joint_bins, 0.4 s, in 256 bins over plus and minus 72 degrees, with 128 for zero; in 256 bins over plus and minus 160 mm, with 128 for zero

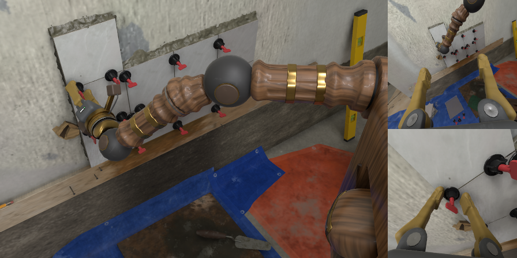R joints 94 -1 8 48 -127 -65 13, 737 -344 723, 70 -71 -1, -44 -42 -80, 36. L joints 131 40 9 136 93 -55 -14, 378 101 795, 40 -92 -7, -92 -39 -7, 100. Torso joints 156. Camera 303 345 1373, 15 -68 -72, -98 -20 0

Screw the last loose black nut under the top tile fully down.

138 123 128 152 129 117 139 195 128 128 128 128 128 128 128 255 128
